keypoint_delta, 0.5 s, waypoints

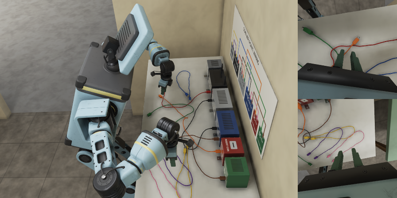R 11 1021 764, 6 100 -1, -6 -1 -100, 28. L -14 1177 1441, -16 98 8, 43 0 90, 21. Base. Camera 2042, -6 65 76, 100 9 0

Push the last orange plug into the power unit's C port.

R500500500 L469522535527501503499501525 B500500500
